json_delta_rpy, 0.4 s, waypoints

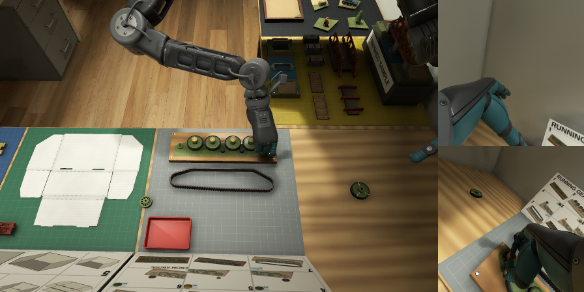R 498 -62 36, 0 -1 -100, 97 25 0, 4, tips 18 33 107, 19 59 108, 7 45 70, -11 42 62. L 751 164 371, 59 -51 -63, -73 -67 -15, 96, tips 15 12 123, 21 -106 124, 4 -106 125, -13 -107 122. Base. Camera 926 -165 748, -52 -3 -86, -2 100 -2

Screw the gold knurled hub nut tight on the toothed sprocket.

{"right": {"position": {"x": 0.0, "y": 1.0, "z": 0.4}, "rotation": {"roll": 0.0, "pitch": 0.1, "yaw": 0.0}, "grip": 0.09, "thumb": {"thumb_x": -5.6, "thumb_y": -2.0, "thumb_z": -1.0}, "index": {"index_x": 4.3, "index_y": 3.8, "index_z": -0.5}, "middle": {"middle_x": 0.0, "middle_y": 0.0, "middle_z": -0.8}, "ring": {"ring_x": 0.0, "ring_y": 0.0, "ring_z": -1.4}}, "left": {"position": {"x": -0.6, "y": 0.4, "z": 0.1}}, "base": {"forward": 0.3, "left": 0.0, "turn_left": 0.0}}
